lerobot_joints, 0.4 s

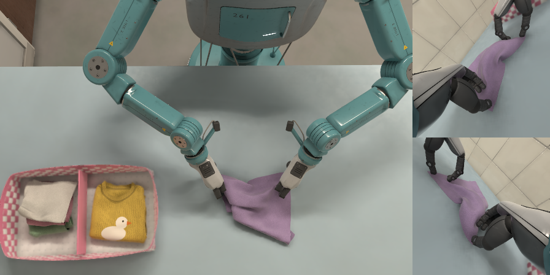R joints 67 38 -76 97 38 -48 41, 578 -109 797, 10 10 -99, 89 45 13, 25, tips 15 28 123, 21 68 125, 4 69 125. L joints 66 35 -73 96 39 -53 38, 574 95 797, 6 -6 -100, -88 47 -8, 29, tips 15 -25 124, 21 -69 125, 4 -69 125. Torso joints 244. Base. Camera 741 -132 2042, -23 0 -97, -1 100 0
{"right_j1.pos": 66.9, "right_j2.pos": 38.1, "right_j3.pos": -75.7, "right_j4.pos": 97.2, "right_j5.pos": 37.8, "right_j6.pos": -48.0, "right_j7.pos": 41.4, "right_grip.pos": 26, "right_thumb_x.pos": 14.9, "right_thumb_y.pos": 28.2, "right_thumb_z.pos": 123.3, "right_index_x.pos": 21.2, "right_index_y.pos": 67.6, "right_index_z.pos": 125.0, "right_middle_x.pos": 4.4, "right_middle_y.pos": 68.5, "right_middle_z.pos": 125.0, "left_j1.pos": 66.2, "left_j2.pos": 34.8, "left_j3.pos": -73.3, "left_j4.pos": 96.2, "left_j5.pos": 39.5, "left_j6.pos": -52.7, "left_j7.pos": 37.9, "left_grip.pos": 30, "left_thumb_x.pos": 14.9, "left_thumb_y.pos": -25.1, "left_thumb_z.pos": 124.1, "left_index_x.pos": 20.8, "left_index_y.pos": -68.8, "left_index_z.pos": 125.2, "left_middle_x.pos": 4.1, "left_middle_y.pos": -69.3, "left_middle_z.pos": 125.4, "t1.pos": 244.3, "forward.pos": 0.0, "left.pos": 0.0, "turn_left.pos": 0.0}

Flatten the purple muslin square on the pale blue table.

{"right_j1.pos": 65.5, "right_j2.pos": 41.1, "right_j3.pos": -76.4, "right_j4.pos": 103.1, "right_j5.pos": 37.6, "right_j6.pos": -47.9, "right_j7.pos": 40.0, "right_grip.pos": 18, "right_thumb_x.pos": 15.7, "right_thumb_y.pos": 31.6, "right_thumb_z.pos": 123.0, "right_index_x.pos": 21.2, "right_index_y.pos": 64.4, "right_index_z.pos": 124.3, "right_middle_x.pos": 4.4, "right_middle_y.pos": 65.4, "right_middle_z.pos": 124.2, "left_j1.pos": 63.9, "left_j2.pos": 37.4, "left_j3.pos": -73.1, "left_j4.pos": 102.9, "left_j5.pos": 36.9, "left_j6.pos": -55.0, "left_j7.pos": 41.0, "left_grip.pos": 33, "left_thumb_x.pos": 15.2, "left_thumb_y.pos": -22.5, "left_thumb_z.pos": 124.6, "left_index_x.pos": 20.8, "left_index_y.pos": -69.7, "left_index_z.pos": 125.1, "left_middle_x.pos": 4.2, "left_middle_y.pos": -69.0, "left_middle_z.pos": 125.2, "t1.pos": 244.1, "forward.pos": 0.0, "left.pos": -0.1, "turn_left.pos": 0.0}
